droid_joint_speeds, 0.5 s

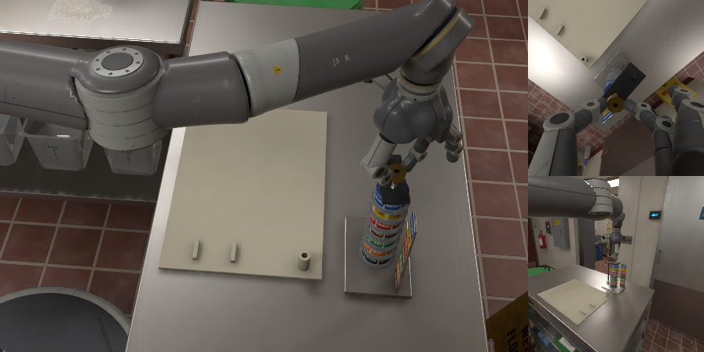R joints 51 83 84 50 134 -110 -158, 726 -319 263, 0 0 -100, 98 22 0, 26, tips 0 -27 175, 30 95 177, 0 23 178, -30 94 176. Torso joints 982. Base. Camera 233 -884 1137, 26 57 -78, 91 -41 1

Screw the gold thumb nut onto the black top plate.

[0.01, 0.02, -0.01, 0.02, -0.03, 0.04, -0.01, 0.92, 0.000, 0.000, 0.000, 0.000, 0.000, 0.000, 0.000, 0.000, 0.000, 0.000, 0.000, 0.000, 0.000, 0.000, 0.000, 0.000]
